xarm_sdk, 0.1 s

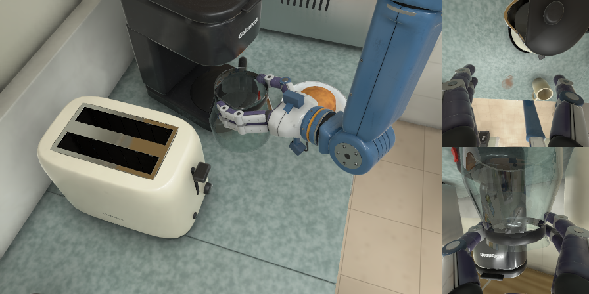R 595 -384 165, 86 -42 -29, 43 90 0, 91, tips 0 -54 146, 12 55 148, -12 52 147. L 660 225 254, 0 0 -100, 0 -100 0, 126, tips 0 75 145, 12 -74 147, -12 -74 147. Camera 482 50 667, 20 -52 -83, -95 -32 -3
right.set_servo_cartesian([594.8, -383.8, 165.0, -179.3, 73.2, 155.1])
right.set_gripper_position(613)
right.move_thumb(0.0, -54.2, 145.7)
right.move_index(11.5, 55.4, 147.6)
right.move_middle(-11.5, 52.4, 146.8)
left.set_servo_cartesian([660.3, 225.3, 254.3, -180.0, 0.0, 0.1])
left.set_gripper_position(850)
left.move_thumb(0.0, 75.1, 145.4)
left.move_index(11.5, -74.1, 146.5)
left.move_middle(-11.5, -74.1, 146.5)

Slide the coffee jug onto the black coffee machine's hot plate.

right.set_servo_cartesian([613.5, -406.5, 169.2, -177.4, 74.1, 153.4])
right.set_gripper_position(513)
right.move_thumb(0.0, -25.4, 143.6)
right.move_index(11.5, 34.1, 147.8)
right.move_middle(-11.5, 26.5, 145.3)
left.set_servo_cartesian([659.8, 225.3, 254.1, -180.0, 0.0, 0.1])
